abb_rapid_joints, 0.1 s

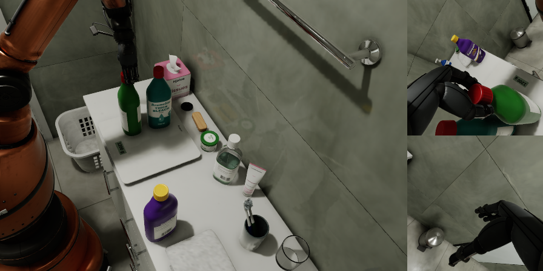R joints -33 48 0 87 -64 38 77, 553 94 329, 0 0 -100, 100 0 0, 81, tips 13 -10 103, 18 89 104, 3 90 105, -11 90 102. L joints 94 16 -40 116 51 76 -164, -85 478 274, 0 0 -100, -100 0 0, 35, tips 13 -10 105, 17 -58 106, 3 -56 106, -10 -50 103. Torso joints 295. Camera 725 357 974, -57 30 -77, 35 93 10
T_ROB_R: MoveAbsJ [-33.1,48.3,-0.1,87.4,-64.0,38.3,76.6], vmax, fine, tool0;
T_ROB_R: g_MoveTo 80.6;
T_ROB_R: Set_thumb [12.5,-10.3,103.3];
T_ROB_R: Set_index [17.8,89.0,104.3];
T_ROB_R: Set_middle [3.3,89.6,105.3];
T_ROB_R: Set_ring [-10.6,89.9,102.2];
T_ROB_L: MoveAbsJ [93.6,16.2,-39.6,116.3,51.0,76.2,-164.5], vmax, fine, tool0;
T_ROB_L: g_MoveTo 34.6;
T_ROB_L: Set_thumb [13.3,-10.1,104.5];
T_ROB_L: Set_index [16.9,-58.2,105.9];
T_ROB_L: Set_middle [3.0,-56.4,105.7];
T_ROB_L: Set_ring [-10.4,-50.4,102.5];
Set_torso [295.4];

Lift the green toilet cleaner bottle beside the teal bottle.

T_ROB_L: g_MoveTo 58.4;
T_ROB_L: Set_thumb [12.8,-3.3,104.5];
T_ROB_L: Set_index [17.4,-74.2,104.9];
T_ROB_L: Set_middle [3.5,-72.5,104.7];
T_ROB_L: Set_ring [-10.4,-69.0,102.6];
